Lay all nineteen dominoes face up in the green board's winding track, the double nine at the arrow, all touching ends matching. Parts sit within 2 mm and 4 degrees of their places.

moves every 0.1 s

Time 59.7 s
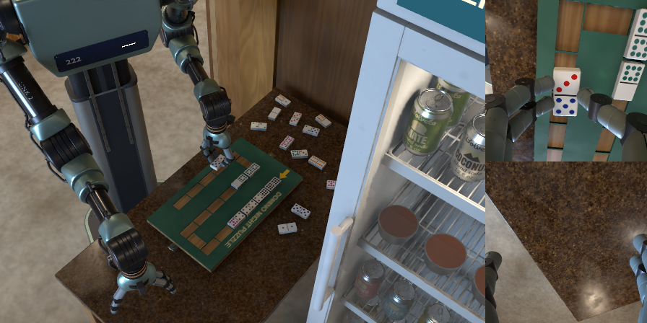C551 R439822403500600500591500542126t500425646i512574647m488574647e395757469 L481832520500600500578500438021t500519645i512481646m488481647e447765592

hold
hold
hold
hold
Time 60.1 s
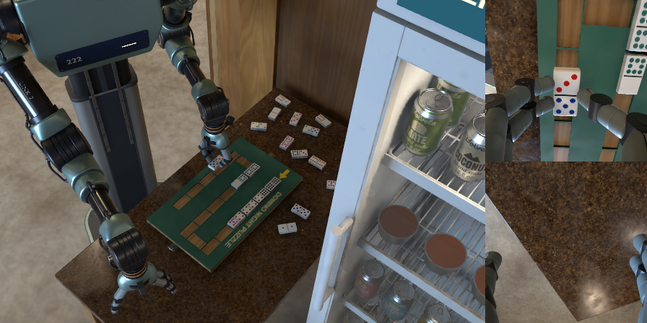C551 R439822403500600500591500542126t500425646i512574647m488574647e395757469 L480832520500600500577500436021t500519645i512481646m488481647e446765592

hold
L499500501
hold
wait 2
L504508505500502501500
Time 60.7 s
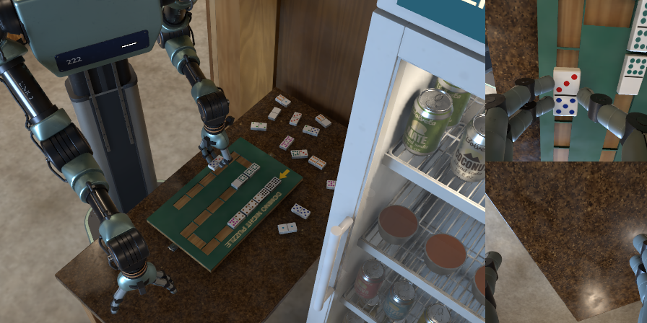C551 R439822403500600500591500542126t500425646i512574647m488574647e395757469 L480833520500600500577500436021t500519645i512481646m488481647e446765592

L507515508
L506517507
L501514503500501500500t500492497i500506498m500507497
L499509501t500497499i500502499m500502499
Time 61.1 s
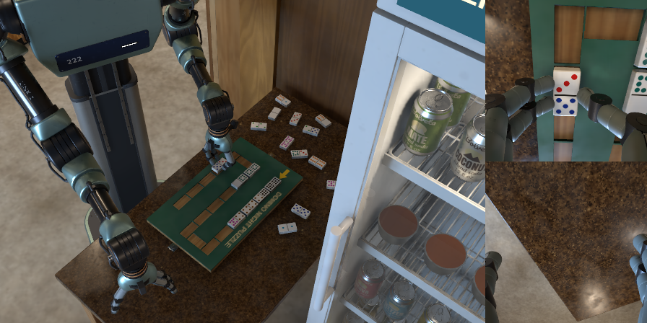C551 R439822403500600500591500542126t500425646i512574647m488574647e395757469 L482839522499600500575501434021t500519645i512481646m488481647e451765594

L498505500t500501500i500499500m500499500
L499502500t500502500i500498500m500498500
Lt500503500i500497500m500497500
Lt500504500i500496500m500496500
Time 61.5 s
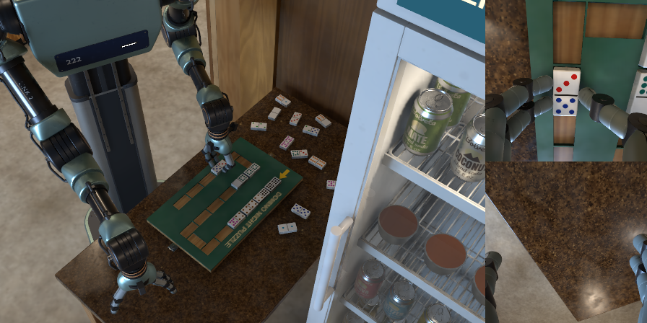C551 R439822403500600500591500542126t500425646i512574647m488574647e395757469 L482841522499600500575501434026t500521645i512479647m488479647e451766593

Lt500507500i500494500m500493500
Lt500508500i500496500m500495500
Lt500507500i500497500m500496500
L499498501t500503500
